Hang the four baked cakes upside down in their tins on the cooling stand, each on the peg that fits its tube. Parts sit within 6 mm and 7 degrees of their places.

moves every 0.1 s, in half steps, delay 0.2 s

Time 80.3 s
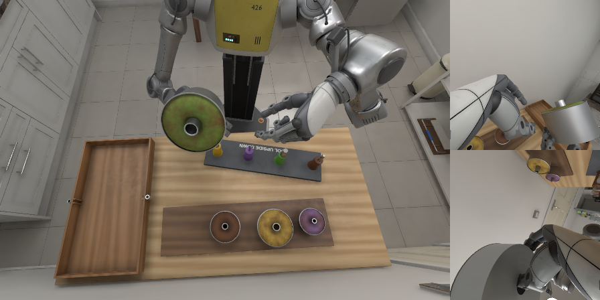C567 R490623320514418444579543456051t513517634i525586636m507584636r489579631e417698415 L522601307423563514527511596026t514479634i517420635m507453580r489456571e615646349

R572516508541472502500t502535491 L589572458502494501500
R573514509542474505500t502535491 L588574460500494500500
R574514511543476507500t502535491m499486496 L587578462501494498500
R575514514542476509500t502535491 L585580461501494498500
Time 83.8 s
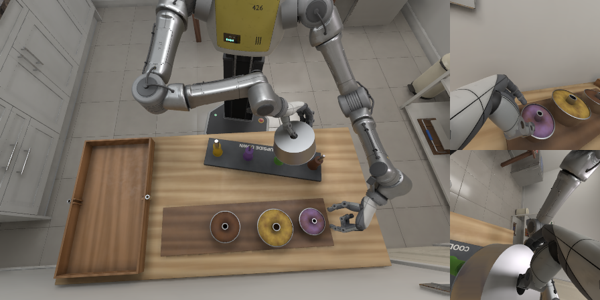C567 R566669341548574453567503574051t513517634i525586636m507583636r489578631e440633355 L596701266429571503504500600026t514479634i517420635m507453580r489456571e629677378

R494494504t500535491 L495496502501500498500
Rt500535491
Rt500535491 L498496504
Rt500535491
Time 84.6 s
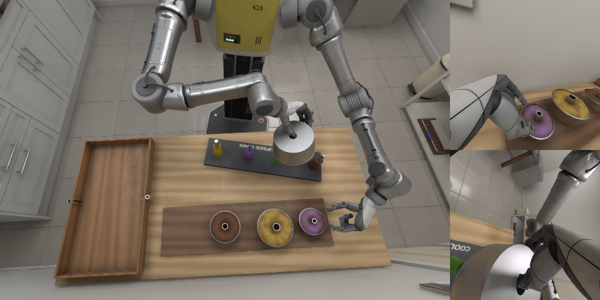C567 R566669341547575453567504574051t513517634i525586636m507583636r489578631e440633355 L596701266430571504504499600024t514477634i517422635m507453580r489456571e628677377

R502502501506500514500t500535491 L488504501i500504499
R499502502506500514500t500535491 L490504502t500501500i499500500
R499502502506500514500t500535491 L488504501t500499500i499500500
R499502502508500515500t500535491 L488504501t500494499i500506499m500500499r500500499
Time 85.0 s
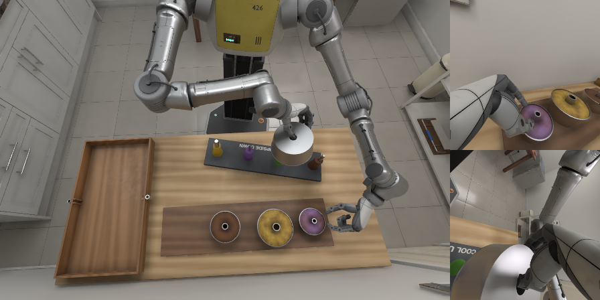C567 R566671341540581457567506574051t513517634i525586636m507583636r489578631e444629354 L594703265430571504504499600017t515473634i517427635m507453580r489456571e627677377

R500502500508502515500t500535491 L488502501497500501500t500499500i500501500m499500500r500500501
R500502500506502514500t500535491 L488502501t500497499i500504499r500501500
R501504503505500513500t500535491r500497500 L490504502t500502501i500497501m500500501r500500501
R499502502504500511500t500535491 L491504500
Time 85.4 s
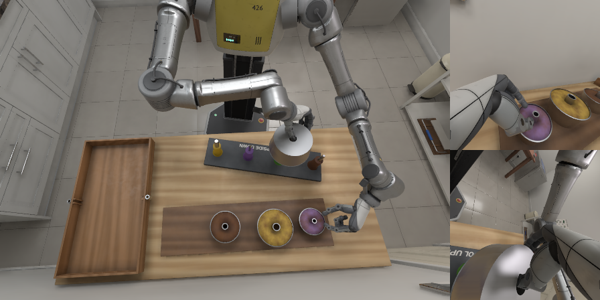C567 R566673340531587463566508574051t513517634i525586636m507583636r489578631e449625353 L592704265429571503504500600013t515470634i517429635m507453580r489456571e626678377

R499504502t500535491 L488504501
R498506504501500503500t500535491 L487504500500502500500
R496508505499500502500t500535491 L488504503
R496508503t500535491 L490504502
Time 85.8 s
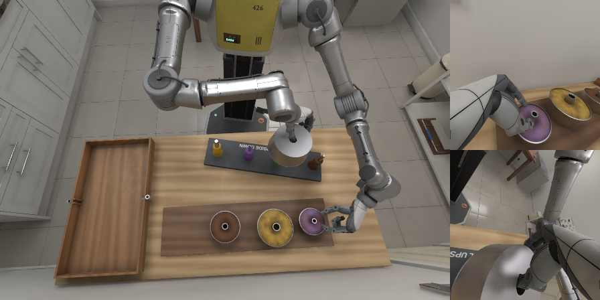C567 R566675340526590465566510575051t513517634i525586636m507583636r489578631e453623352 L590706264429571503504500600016t515472634i517427636m507453580r489456571e625679376

R498506504t500535491 L490504502
R498506504t500535491 L490504502
R498506504t500535491 L489504504
R498508504t500535491 L489504504
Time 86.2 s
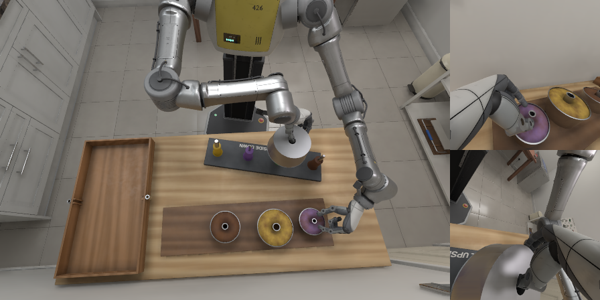C567 R566677340525590465566510575051t513517634i525586636m507583636r489578631e453625352 L588707264429571504505500600016t515472634i517427636m507453580r489456571e624679376

R498506504t500535491 L490504502
R496506503t500535491 L490506502
R496508503t500535491m499486495 L488504501
R498508504t500535491 L489504504
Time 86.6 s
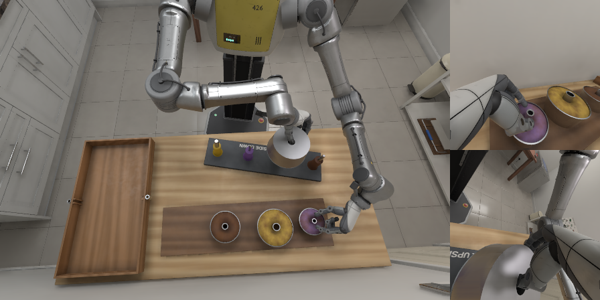C567 R566680340525590465566510575051t513517634i525586636m507583636r489578631e453626352 L586709264429571504505500600016t515472634i517427636m507453580r489456571e623680376

R498506504t500535491 L491502505
R498506504t500535491 L494502504
R498508504t500535491
R498508504t500535491
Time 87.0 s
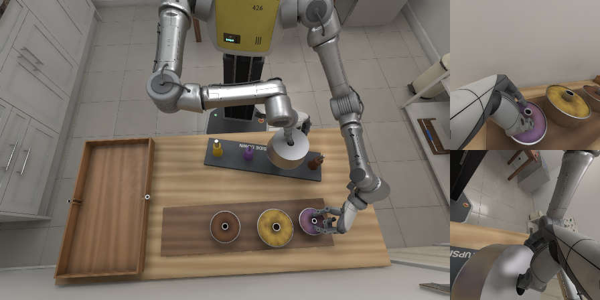C567 R566682340525590465566510575051t513517634i525586636m506583635r489578631e453628353 L584710264429571504505500600016t515472634i517427636m507453580r489456571e621681376

R498506504t500535491
R498506504t500535491
R498508504t500535491
R497508505t500535491
